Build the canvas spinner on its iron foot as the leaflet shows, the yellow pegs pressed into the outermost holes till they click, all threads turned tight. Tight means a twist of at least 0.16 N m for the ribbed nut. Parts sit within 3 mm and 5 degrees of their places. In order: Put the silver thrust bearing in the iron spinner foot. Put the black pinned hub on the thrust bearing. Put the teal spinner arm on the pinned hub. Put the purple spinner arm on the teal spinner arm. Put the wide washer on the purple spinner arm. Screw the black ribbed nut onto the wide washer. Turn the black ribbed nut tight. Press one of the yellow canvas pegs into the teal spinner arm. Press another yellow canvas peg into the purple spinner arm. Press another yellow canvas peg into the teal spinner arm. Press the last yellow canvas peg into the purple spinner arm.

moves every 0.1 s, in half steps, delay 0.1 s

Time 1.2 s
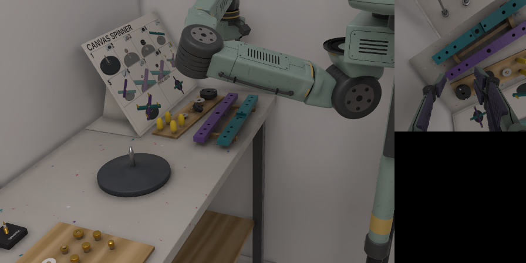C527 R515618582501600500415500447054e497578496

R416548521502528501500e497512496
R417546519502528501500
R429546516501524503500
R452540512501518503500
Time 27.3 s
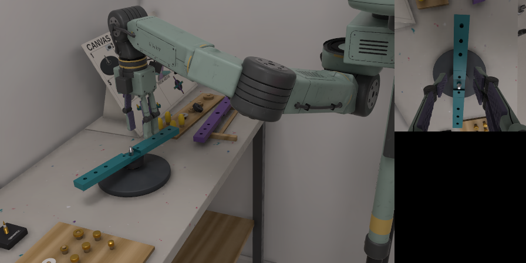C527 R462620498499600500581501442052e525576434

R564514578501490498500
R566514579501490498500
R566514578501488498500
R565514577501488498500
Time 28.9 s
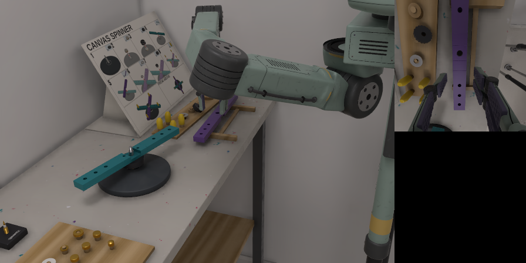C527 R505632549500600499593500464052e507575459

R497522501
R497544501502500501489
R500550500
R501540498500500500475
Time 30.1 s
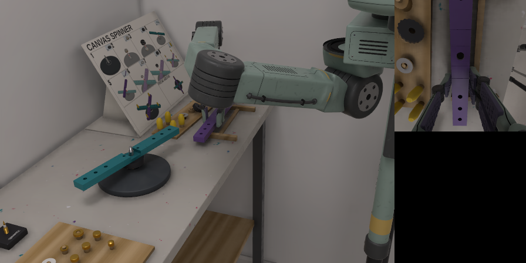C527 R505642549500600500593500464031e506579459

R500452500
R497432496
R487420480500492500500
R474422458500480500500
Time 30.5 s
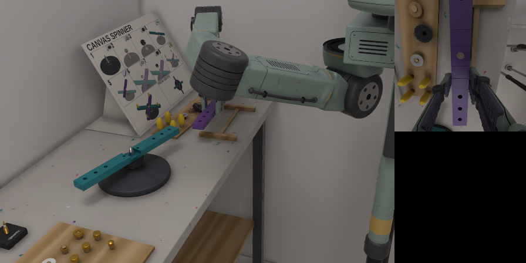C527 R504630548500600500594500465031e507575459

R459444435500466500500
R447472418500458500500
R442488409501454498500
R442492409500454500500
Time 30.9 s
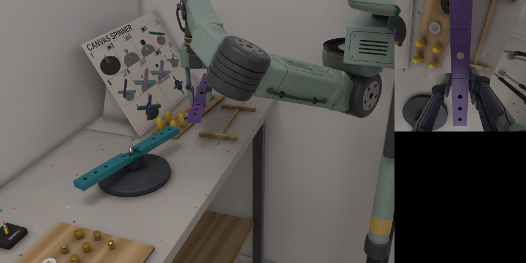C527 R495620533500600500600500491031e515571448

R444492410497454501500
R442490409498454499500
R441490408500454500500
R442492409499454502500
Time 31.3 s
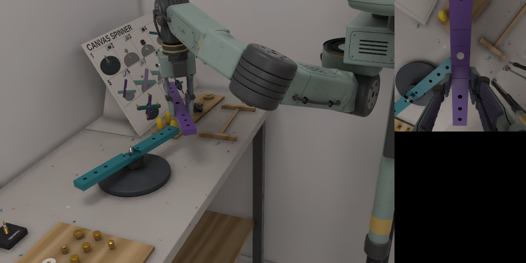C527 R482618513501600501597499525031e525571436

R442490409499454502500
R442490411499454502500
R442496409498452499500
R447502413500452500500
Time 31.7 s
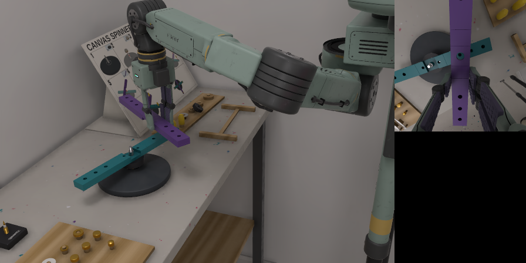C527 R469616491501600500579499561031e533571430

R460518436499458502500
R477530466499468502500
R489528486497482501500
R496514496499494502500
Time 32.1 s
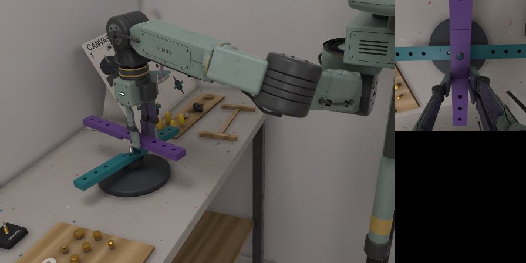C527 R463621481501600500562499578031e535572428

R500504500
hold
hold
R499500502
hold
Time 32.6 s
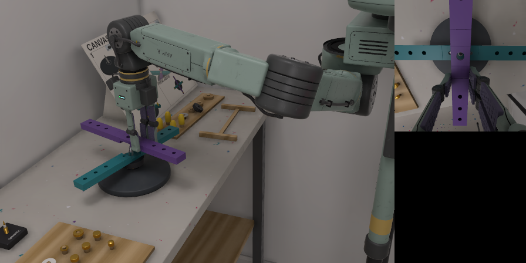C527 R463622481500600500562500579031e535572428

hold
R500514500
R500528500
R500534500
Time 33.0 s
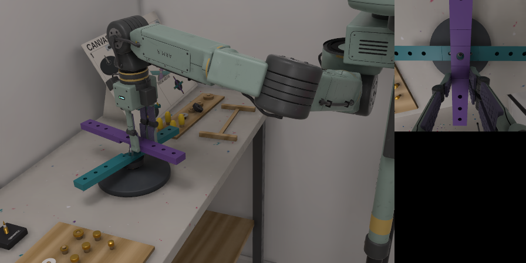C527 R462623481500600500562500579031e535573428

R500530500
R500530500
R500526500
R500518500
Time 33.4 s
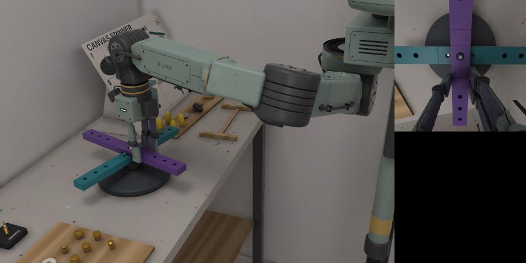C527 R463631481500600500562500579031e534577426

hold
hold
R500500500500500500515
hold
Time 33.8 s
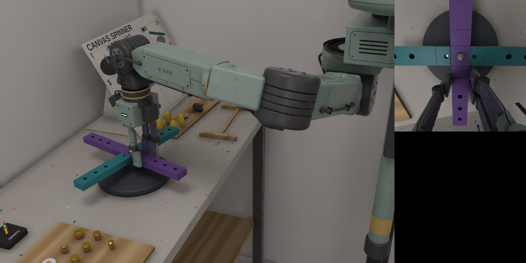C527 R462632481500600500562500579031e534577426

hold
hold
R500496500
R501468503
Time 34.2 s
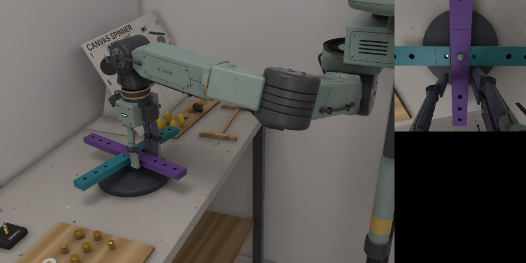C527 R462632481500600500562500579046e534577426

R503440508
R510438538500498500500
R518458571500494500500
R524484592498494499500
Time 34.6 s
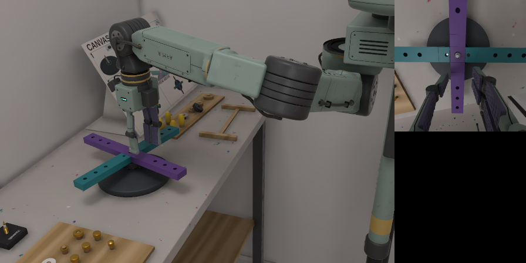C527 R463622485500600500561500579046e534572429

R526504600498494499500
R525514602501494498500e451516536
R525516602503494499500e447524539
R527516603502494501500e455506547
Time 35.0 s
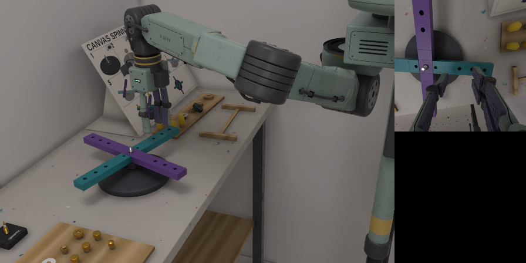C527 R469621506500600499557500582046e525570437

R528514605500494500500e456494557
R527514603500494500500e455500560
R525516604502494501500e447522563
R525516602502494501500e449524566
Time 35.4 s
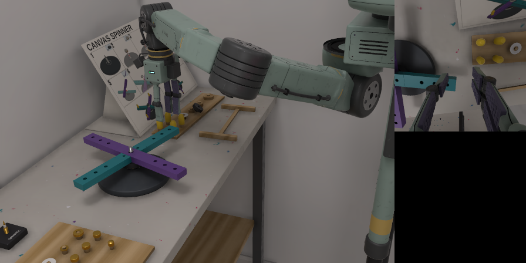C527 R474625529500600499553501585046e515571449

R526516605502494501500
R525516602500494500500
R526516600500494500500
R521520580503494499500
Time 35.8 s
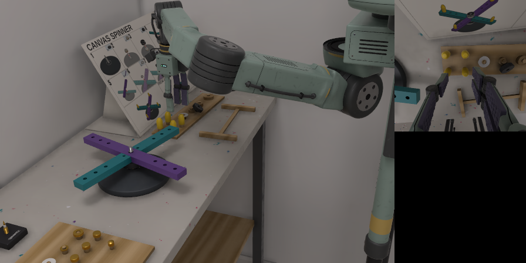C527 R479628551500600499550501587046e505573465

R515520556
R506512528502498501500
hold
hold
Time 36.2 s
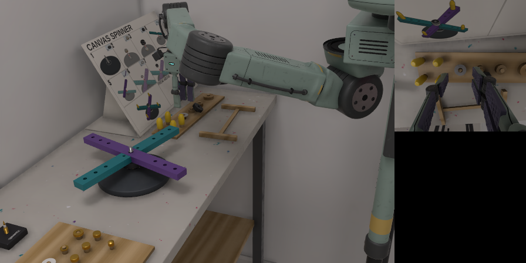C527 R483632564500600500547500588046e501574476

hold
hold
R500522500
R500544500500500500492
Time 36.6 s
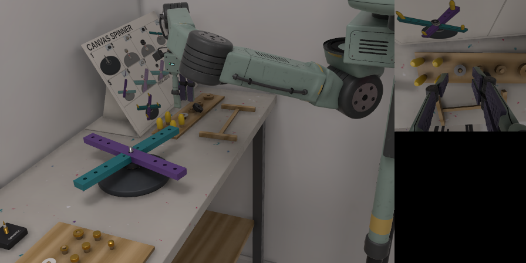C527 R483632564500600500547500588046e501574475

R498548499
R500536500
R500520500
R500506500
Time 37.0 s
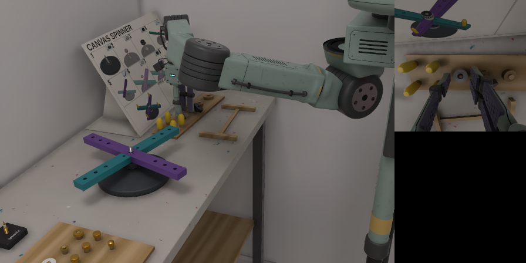C527 R483642564500600500547500588038e500578475

hold
R500500500500500500486
hold
hold
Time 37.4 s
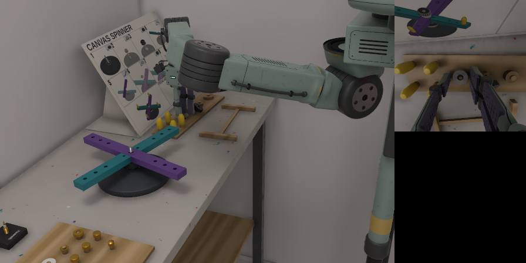C527 R483642564500600500547500588038e500578475

hold
hold
hold
R500498500500500500490
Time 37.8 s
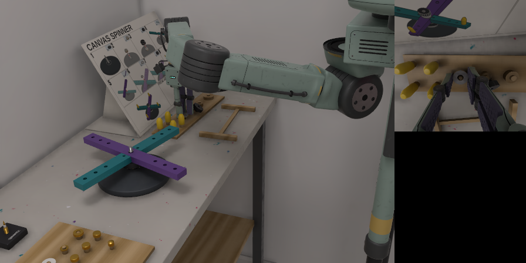C527 R483642564500600500547500588028e500578475

R500490500500500500490
R499476497500500500490
R494458486
R487444467
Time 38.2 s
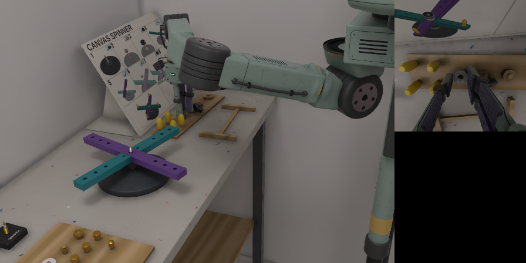C527 R482638564500600500547500588028e500577475

R476452437
R466466412
R460478400
R461482398
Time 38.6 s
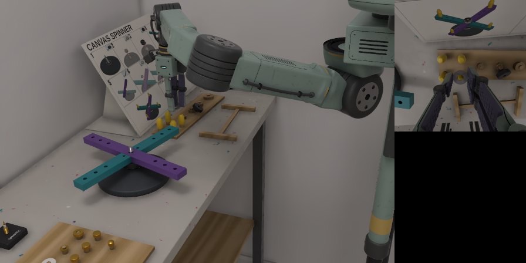C527 R477629548500600500547500588028e505573465

R461486398
R459484397
R459484397e533512443
R459484397
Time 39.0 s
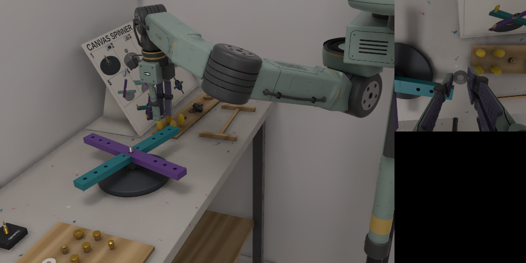C527 R468625526500600500547500588028e513574450

R460484400
R459484397
R461484398
R461486403
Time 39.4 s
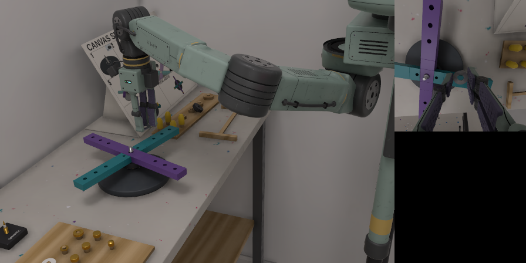C527 R459621501500600500547500588028e522576438

R469496422
R479506443
R488510470
R495508491
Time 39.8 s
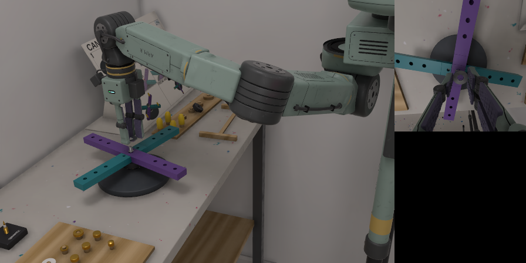C527 R454621488500600500547500588028e524577434

hold
R501502503
hold
hold
R500510500
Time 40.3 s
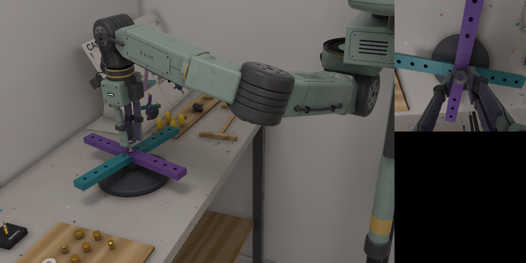C527 R454622488500600500547500588028e525578434

R500520500
R498522499
R498518499
R500516500
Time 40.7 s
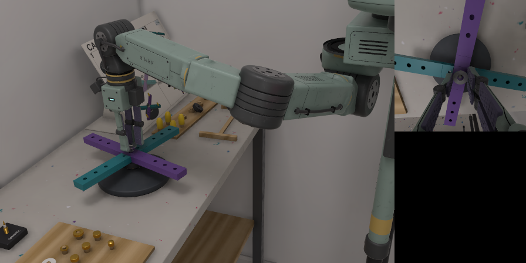C527 R454626488500600500547500588028e524579433

R502516501500500500516
R500510500
R501504498
hold
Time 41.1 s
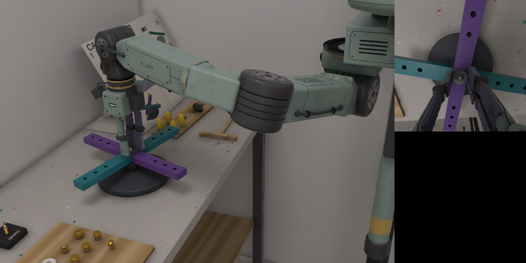C527 R454629488500600500547500588033e524580433

hold
hold
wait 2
R502468505
R508440515499500502495
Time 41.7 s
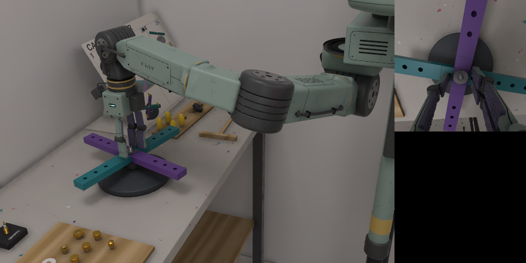C527 R454629488500600500547500588044e525581433

R524444541502496510496
R543468570505490518500
R551494586505488521500
R554508594505486521500
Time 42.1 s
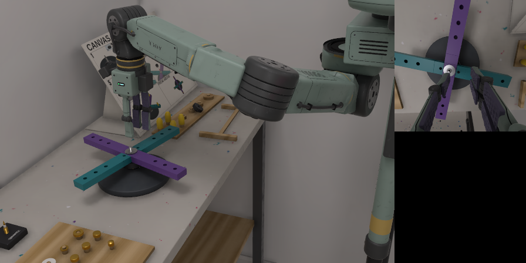C527 R459619496493600501544502590040e526575433

R556516595507486521500
R556518595507488521500e490494511
R557518593507490521500e471518519
R556518595510488521500e463516529
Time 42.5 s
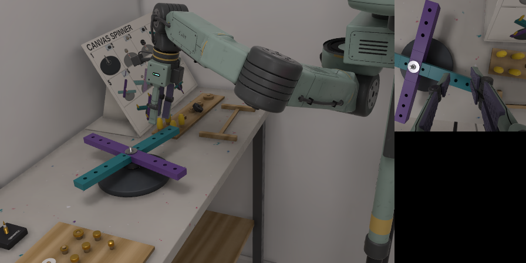C527 R472622519474597503533505594040e524573436

R554516594510488521500e463498542
R556516595510490521500e450508556
R558516595510490521500e447504567
R555516592510488521500e448492582
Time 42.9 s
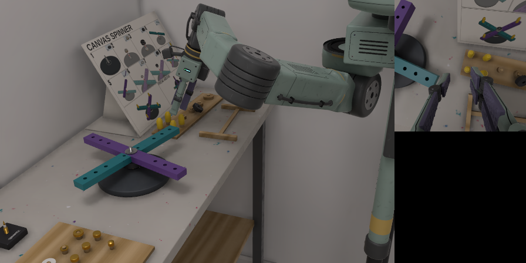C527 R483625537461592506525504597040e517573444

R554516589510488521500e443506597
R557516593512490521500e444506613
R555518592513490520500
R554520589513490520500
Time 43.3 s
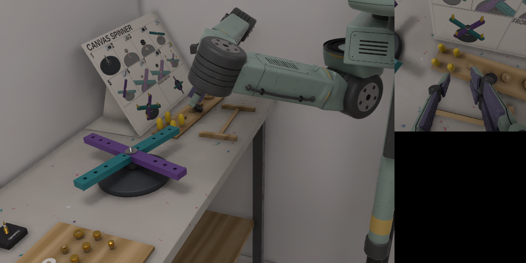C527 R494628557446584508516500599040e505573464

R541524567510492516500
R526524546509494513500
R514516522
hold
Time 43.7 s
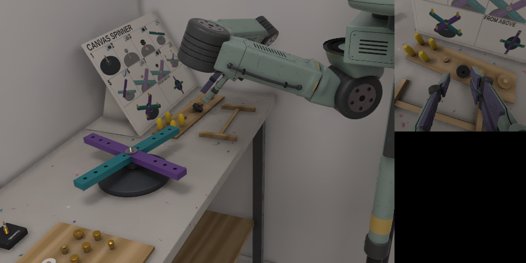C527 R503633573435575510510495599040e500570488

hold
hold
R496500504491498496500
R489502508484494492500
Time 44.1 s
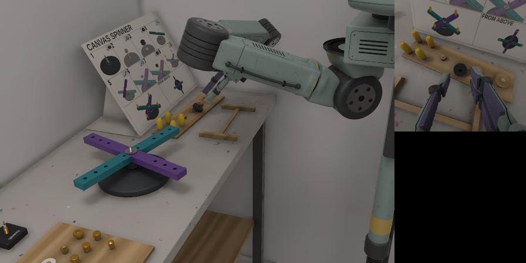C527 R504634574435575510510495599040e500570491

R480516508487496494500
R473532505
R471534499
R476530499500500500489
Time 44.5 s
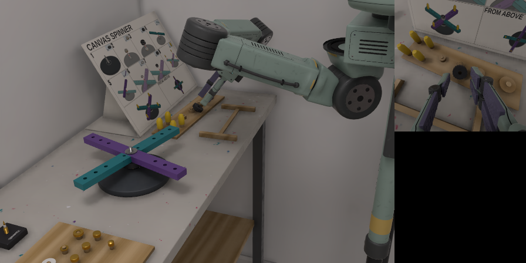C527 R500637575437578503507502600040e499572493

R486516502
hold
R500500500
hold
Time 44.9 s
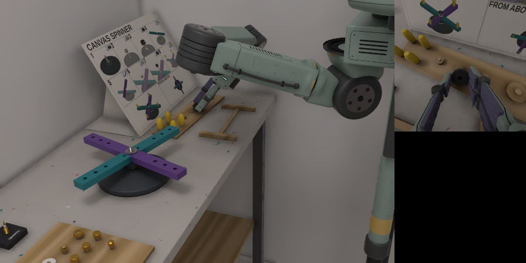C527 R497641575437578503507502600033e499574493

hold
R500498500500500500490
R500490500500500500490
R499476497501498498490
R495458488504496497500
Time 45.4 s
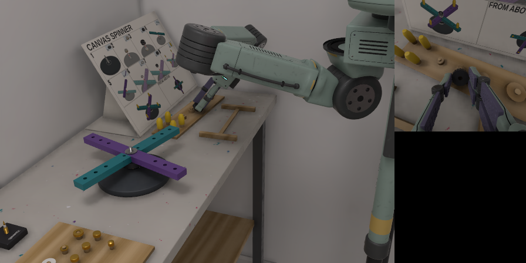C527 R497641575437578503507502600032e499573492

R487448476506490496500
R476456450519472489500
R462470428531454482500
R456480413536446477500
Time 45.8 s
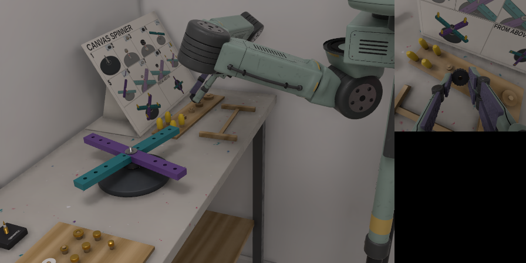C527 R494631569441580503497494600032e501571483

R453484410534442477500
R451486409531440478500
R452486407529440478500
R454486408526440479500
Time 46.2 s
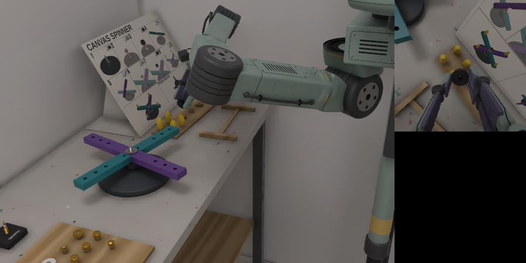C527 R484627550454589503454474585032e506579458

R453486410523440480500
R453486410520438478500
R454484408520436478500
R455484406517436479500e537498456
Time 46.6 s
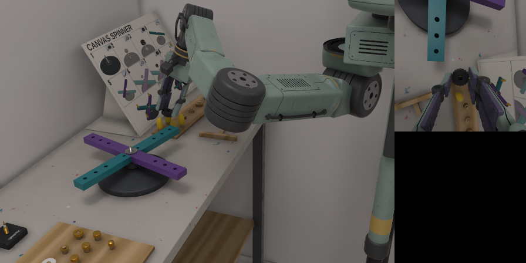C527 R474624530468595502418471550032e514585443

R454486408512436479500e537478465
R452484407511434478500e529476477
R453486410510434480500e528466485
R455486411507436481500e527456491
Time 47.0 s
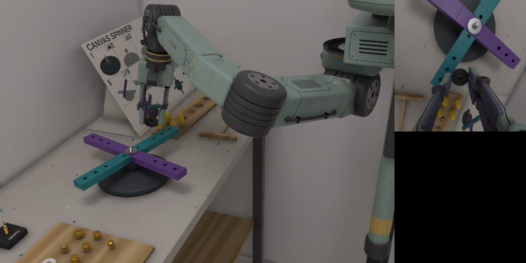C527 R463620507485599501401485495032e523580434

R456486413504436482500
R464494429502444483500
R474506449500456487500
R488510474498476495500
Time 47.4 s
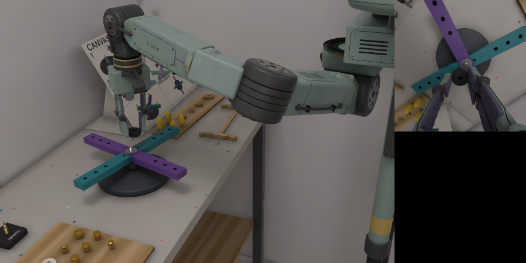C527 R455619490498600501412499452032e525576434

R495510491498490499500
hold
hold
hold
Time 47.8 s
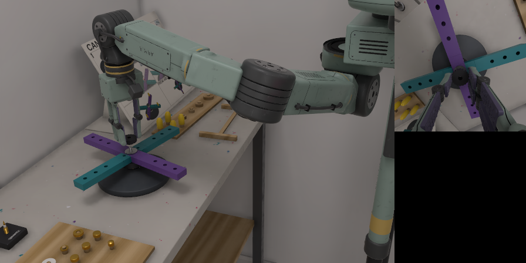C527 R454620488500600500416500446032e525576434

R500508500
R500518500
R500520500
R500518500
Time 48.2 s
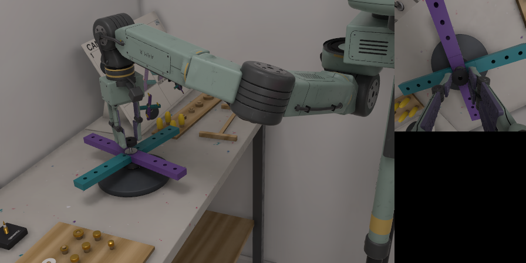C527 R454623488500600500416500446032e525578434

R500510500
hold
hold
R500502500500550500500
R500502500500598500500
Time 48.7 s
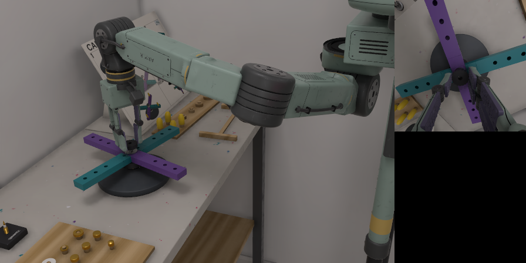C527 R454624488500600500416500446032e525578433

R500502500500616500500
R500502500500616500500e497504501
R500502500500618500500
R500502500500620500500
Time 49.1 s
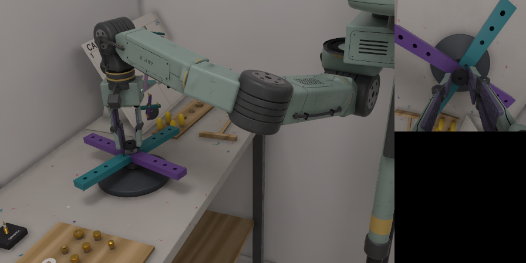C527 R454624488500600500402500520032e524581433

R500502500498616499500e502494501
R500502500500616500500e504486502
R500502500500618500500
R500502500498616499500e495508502
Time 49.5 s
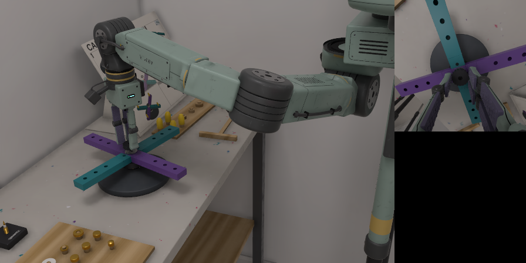C527 R454624488500600500454499589032e524580433

R500502500500616500500e502492501
R500502500500614500500
R500502500498616499500
R500502500500618500500e500498500
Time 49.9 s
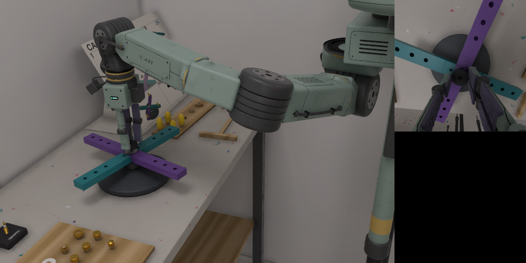C527 R454624488500600500538500593032e524581433

R500502500500618500500
R500502500500616500500
R500502500500614500500e500502500
R500502500500616500500e504486502
